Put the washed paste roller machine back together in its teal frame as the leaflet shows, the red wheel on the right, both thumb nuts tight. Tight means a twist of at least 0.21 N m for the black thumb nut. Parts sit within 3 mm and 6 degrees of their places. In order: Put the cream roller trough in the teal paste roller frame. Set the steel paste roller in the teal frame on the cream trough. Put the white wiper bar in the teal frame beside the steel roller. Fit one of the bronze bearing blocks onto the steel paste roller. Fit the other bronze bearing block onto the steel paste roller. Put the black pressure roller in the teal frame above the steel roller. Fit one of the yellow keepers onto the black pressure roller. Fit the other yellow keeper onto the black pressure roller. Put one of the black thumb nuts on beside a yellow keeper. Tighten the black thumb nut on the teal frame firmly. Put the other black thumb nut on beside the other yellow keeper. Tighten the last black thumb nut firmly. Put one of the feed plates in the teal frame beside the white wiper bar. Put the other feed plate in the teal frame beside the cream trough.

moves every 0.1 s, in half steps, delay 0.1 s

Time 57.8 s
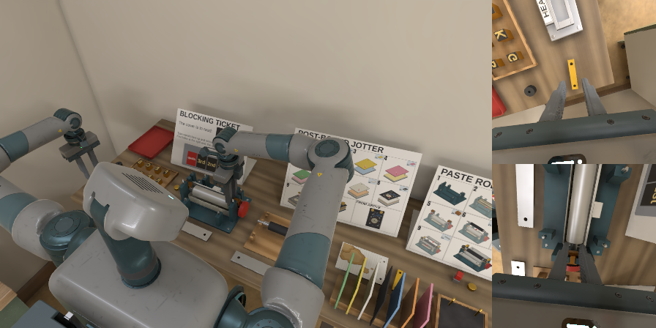C544 R480730446499600500547500588021e546641396 L342735488500600500438500421034e305658410

R501508496
R503504499
hold
hold
R503500499501500498529
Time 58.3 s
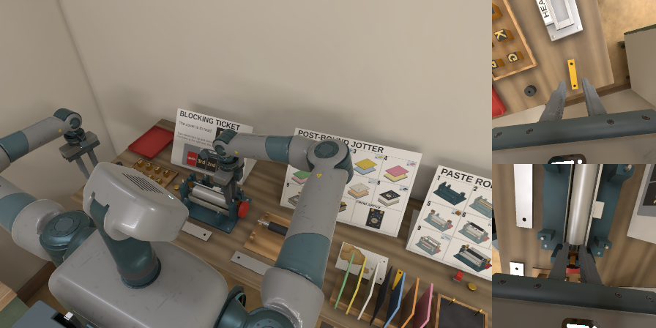C544 R480731446499600500547500588021e546642396 L342735487500600500438500421034e305658410

hold
hold
hold
R499498496
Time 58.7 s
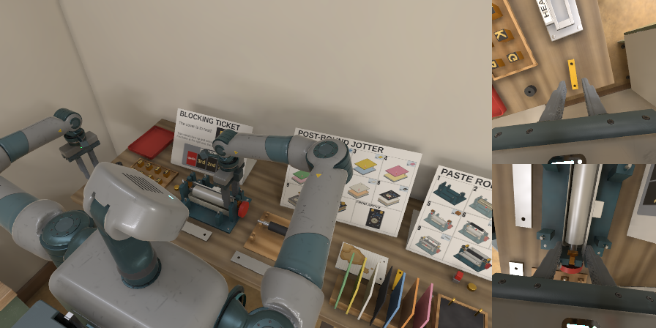C544 R480732446500600500547500588050e546642396 L342735488500600500438500421034e305658410

R499478496
R501452496
R511414493
R525388483
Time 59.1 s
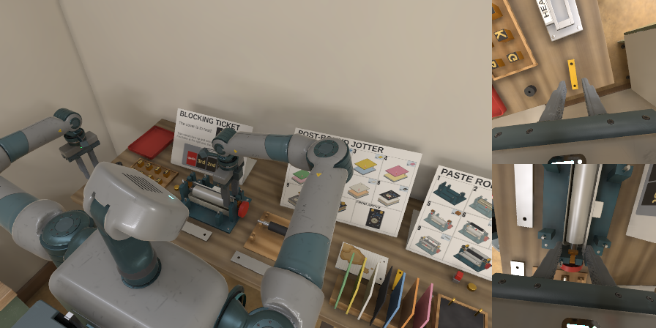C544 R480729446500600500547500588050e546640396 L342735488500600500438500421034e305658410

R556404464e553442460
R589448445e583460445
R617502431
R627536426
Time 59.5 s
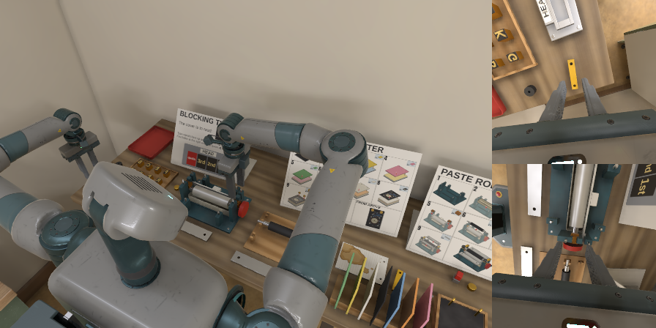C544 R488714441500600501547499588050e554630389 L341735488501600500438500421034e305658410

R627554426
R623560425
R621562426e597534420
R618560427e590530416
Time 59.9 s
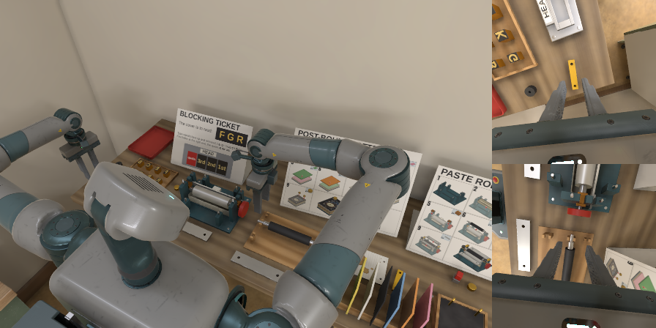C544 R509722429500600501547499588050e574634377 L342735488500600500438500421034e305658410

R602550439
R579538450
R548522469
R524512485
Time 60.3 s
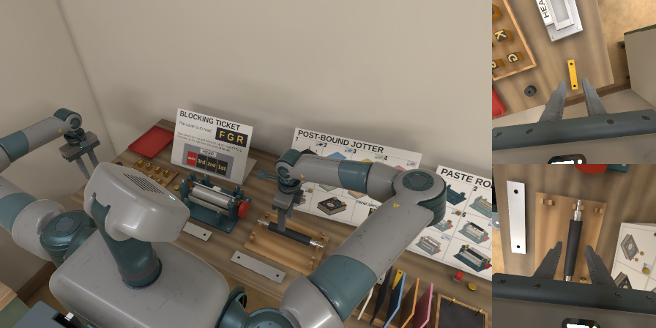C544 R527731419500600500547500588050e587638363 L342735487500600500438500421034e305658410

hold
R503500497
hold
hold
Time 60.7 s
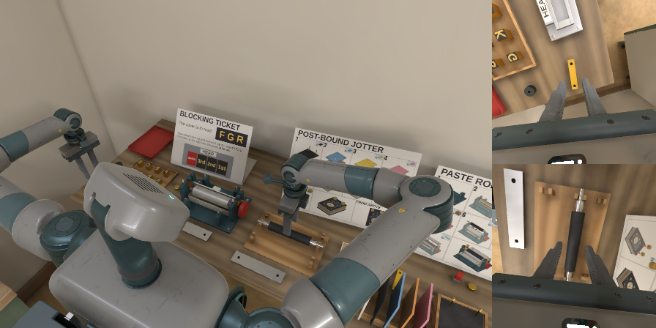C544 R530732417500600500547500588050e589639361 L341735488500600500438500421034e305658410

hold
R501522498
R499546497500498500500
R499562497
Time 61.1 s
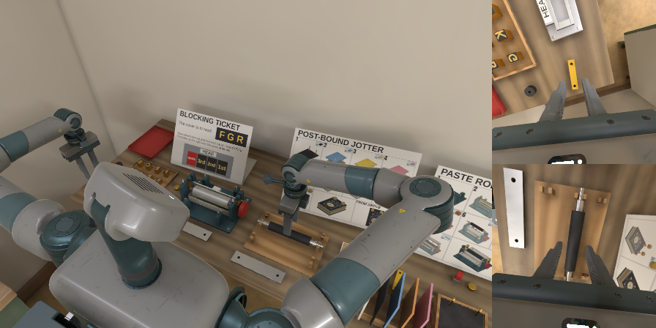C544 R530733417500600500547500588050e589640361 L342735488500600500438500421034e305658410

R501558498
R501540498
R501520496502500501500
hold
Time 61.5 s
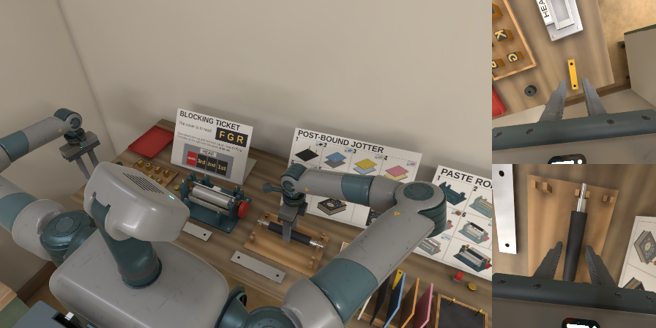C544 R530743417500600500547500588050e589646363 L342735488500600500438500421034e305658410

hold
R501498498
hold
R501498498500500500469
hold
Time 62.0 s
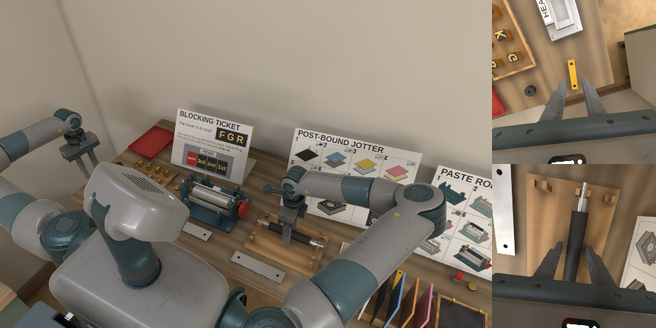C544 R530744417500600500547500588050e589647362 L342735488500600500438500421034e305658410

hold
hold
R501484498 L501512498
R501458498 L500538500
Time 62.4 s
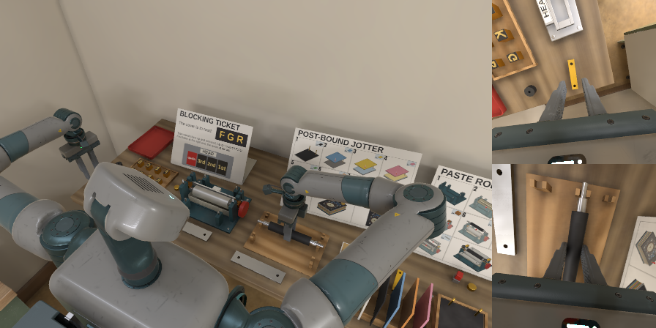C544 R530744417500600500547500588031e589647363 L342735488500600500438500421034e305658410

R496420501e496446494 L498558499500502500500
R488384505 L498566499
R465370516 L499552497
R437376532 L499530497
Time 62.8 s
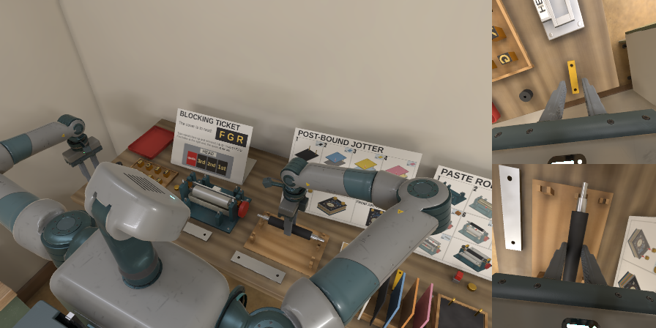C544 R530733417500600500547500588031e589640361 L342743488500600500438500422034e306659412

R406402549 L501510498
R385432563e406462587
R371456572e393476596
R366468574e385486595
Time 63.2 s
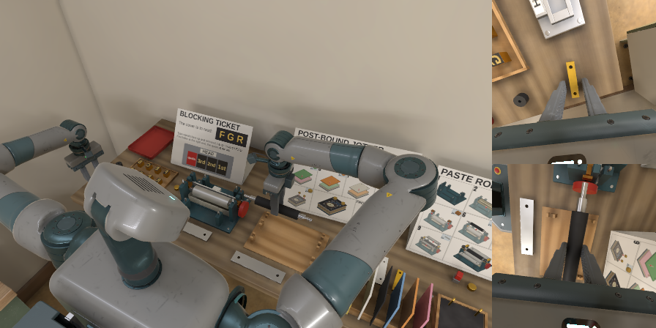C544 R516716425500600500547500588031e579630370 L341748488500600500438500422034e307659412

R366472574e380492589
R367472572e377496582
R365472572e372502576
R365474572e366504570
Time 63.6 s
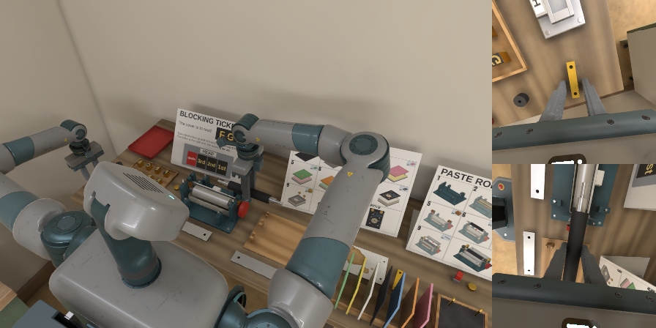C544 R494711438501600499547501588031e559627386 L341748488500600500438500422034e307659412

R370486569502502501500e364508561
R382504565
R403530553
R433556537
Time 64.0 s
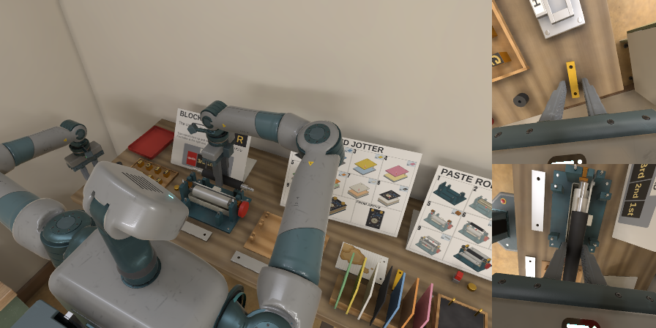C544 R471709451500600499547501588031e536628397 L341748488500600500438500422034e307659412

R462568521
R484568510
R497552501
hold
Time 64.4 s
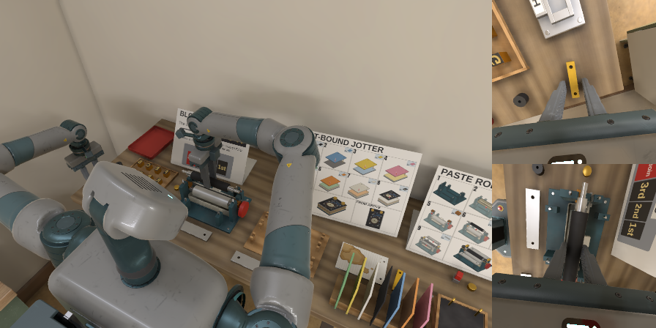C544 R462719456500600500547500588031e526636402 L341748488500600500438500422034e307659412

R499508496
hold
hold
hold
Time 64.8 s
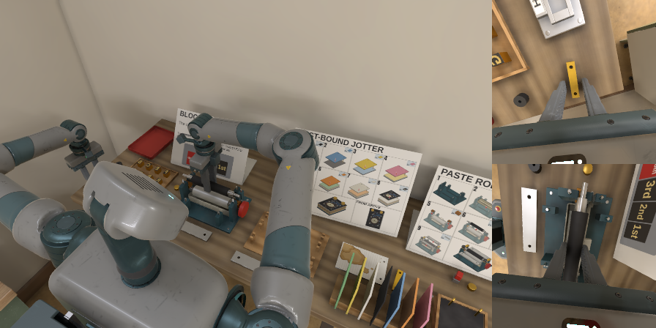C544 R462723456500600500547500588031e526638402 L341748488500600500438500422034e307659412

R503496499
R503496497
R503496497
hold
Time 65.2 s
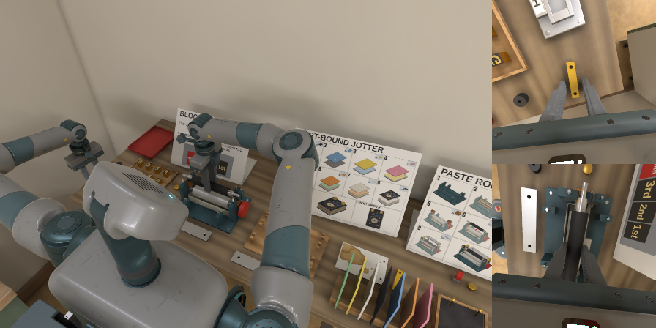C544 R462723456500600500547500588031e526638402 L341748488500600500438500422034e307659412

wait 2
R501498496501498503500
R502502494503498505500
R502506494503498505500
R501508496
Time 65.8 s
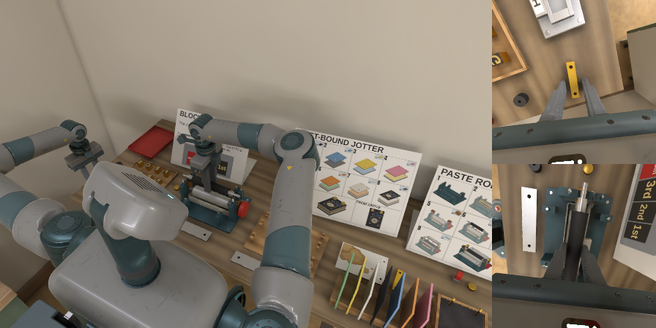C544 R462724456499600500547500588031e527639402 L341748488501600500438500422034e307659412

R499510496
R499510497
R499510497
R501510498
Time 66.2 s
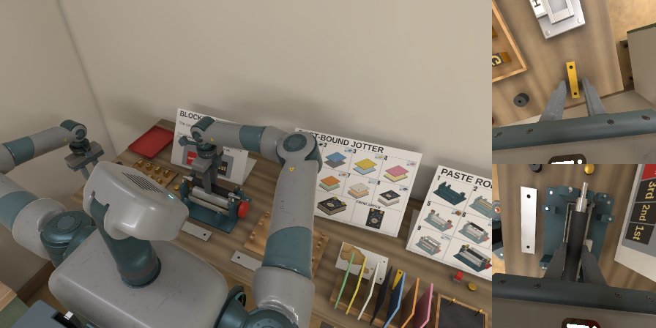C544 R462726456498600501546500589031e528640402 L341748488500600500438500422034e307659412

R503510497
R501510496
R501510496
hold
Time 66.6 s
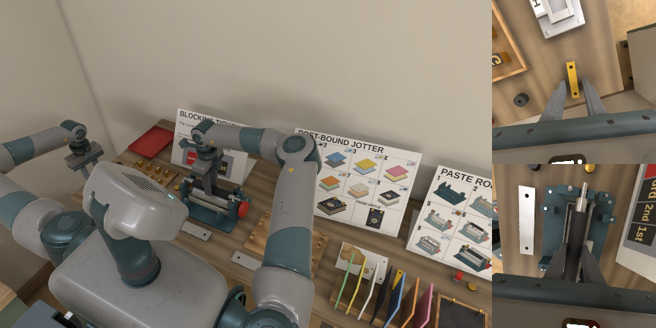C544 R462728456498600501546500589031e528642402 L341748488500600500438500422034e307659412

hold
hold
hold
R501500498501500503510 L501496498500500500475
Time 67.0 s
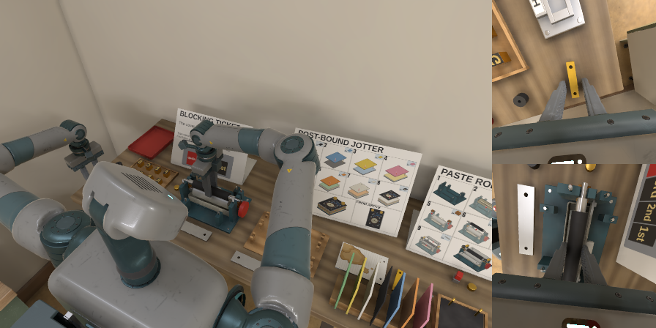C544 R462729456499600500546500589031e527642402 L341748488501600500438500422034e307659412

R501500498501500503508
hold
hold
R501490496 L501488496
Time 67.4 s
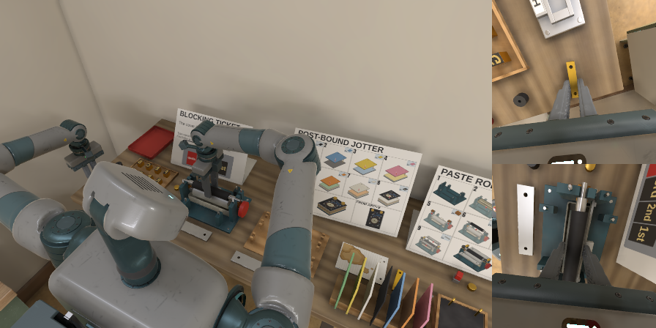C544 R462730456498600501546500589039e528642402 L341748488501600500438500422015e307659413

R501466496 L501464496
R508434494500498500500 L505430497
R524402485499494502500 L516390495500506500500
R552392471499486502500 L537370491500514500500
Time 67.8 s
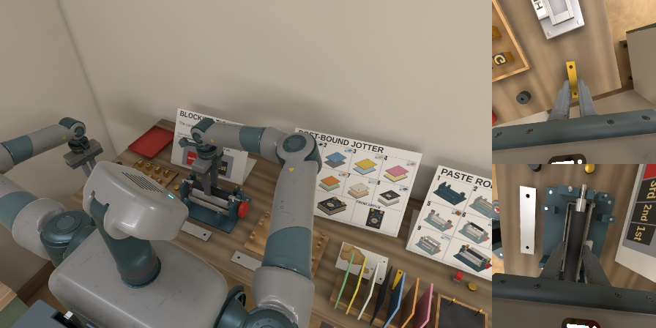C544 R462725456498600501546500589039e528640402 L341743488501600500438500422015e306658412

R587416453499476504500 L575378484499530502500
R615456438499468504500 L611404482499542502500
R632494429499462504500e632496442 L640440478499554502500
R637514427499460504500 L653466476498560499500
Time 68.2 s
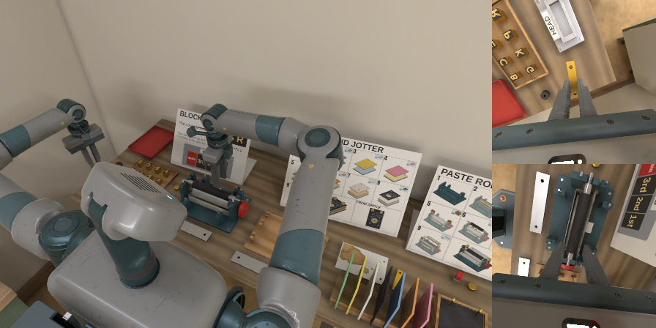C544 R474711449496600501536501593039e543632395 L351724486500600501427500431015e307657413

R638524425499460504500 L659482472498564499500
R636526424499460504500e585518452 L659486472498564499500e563494577
R636528424497462503500e618530416 L661488470500564500500e571492584
R639526423496462505500e614534409 L660486472501564498500e579490587
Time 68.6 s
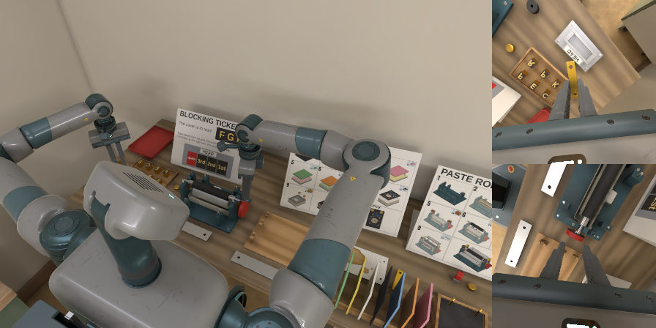C544 R497714437494600500513501599039e566633383 L378719482499600500408499462015e316657425

R641526424498462506500e614542401 L660486472501564498500e590492584
R641526424498460506500e600536398 L660486472498564499500e600492587
R636526424499460504500e590534397 L660486472498564499500e609492584
R636526424499460504500e581532394 L659488472498564499500e617492580
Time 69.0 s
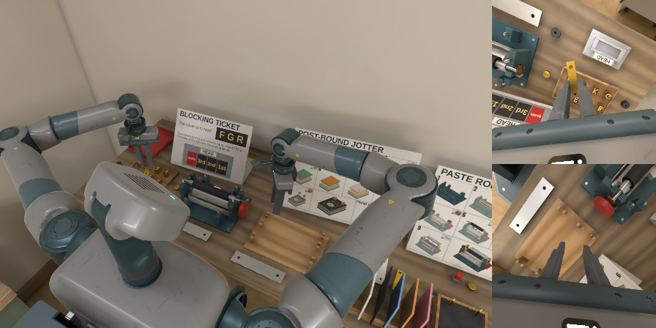C544 R521719425491600497490502599039e585639366 L405717478499600500400499499015e330655439

R636526424499460504500e574528389 L656486473501562498500
R638526425499460504500 L643492475501556498500
R638526425499462504500 L610502479501544498500
R638526425497462503500 L572512486500530500500
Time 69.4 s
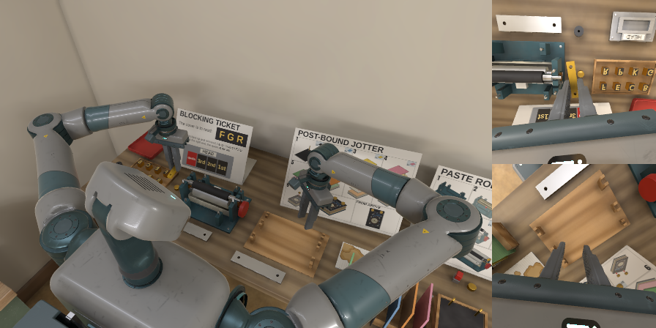C544 R544723413489599495466501594039e599644346 L432716474499600500406499535015e350653452

R636526424497462501500 L534510492
R636526424499460502500e532520401
R635526426499460502500
R637526427499460504500 L501498498
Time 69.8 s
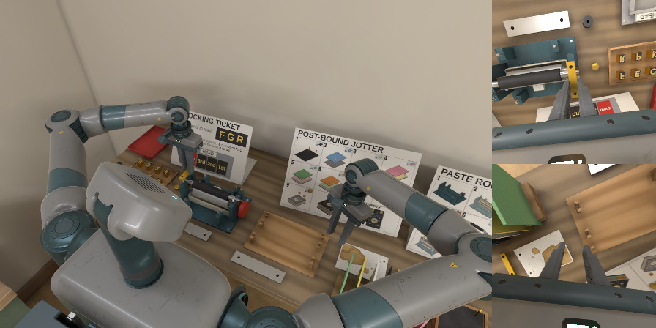C544 R567728400489599492446501584039e606649327 L441718472499600500412499547015e358654455

R637524427499460504500
R637526427499460504500
R633526428499462502500e509512434
R623524433499464502500
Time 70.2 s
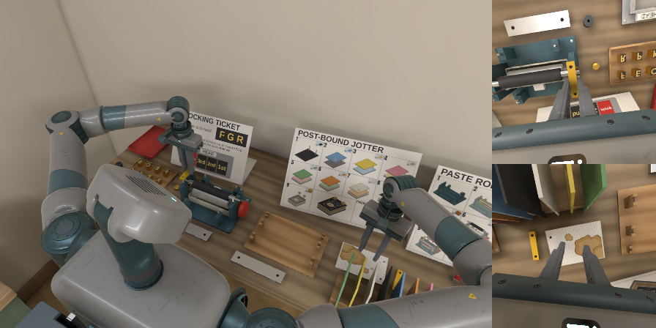C544 R591733388488599489428499569039e610652312 L441718472499600500412499547015e358655455

R600518444500472500500
R570512460498480499500
R537506478498488499500
hold
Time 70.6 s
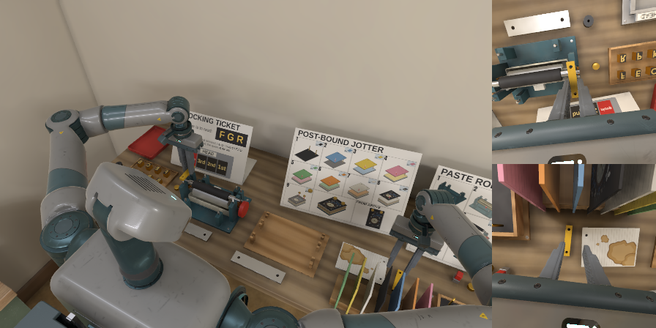C544 R609737378488598486417498555039e610654303 L441718472499600500412499547015e358654455

R503498499
R500496500501500498500
hold
hold
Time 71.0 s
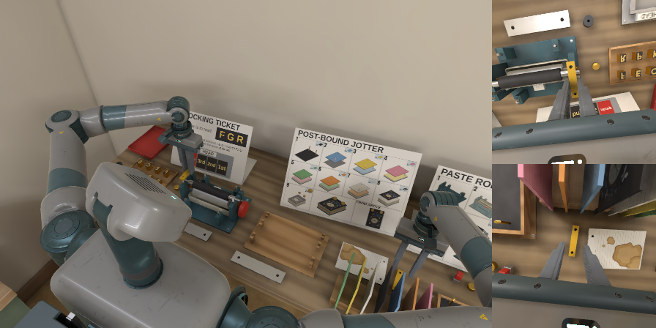C544 R611737377489598485415498553039e610654303 L441718472499600500412499547015e358654455

hold
R496498499 L496498499
R496498501
R496498501
L496498499
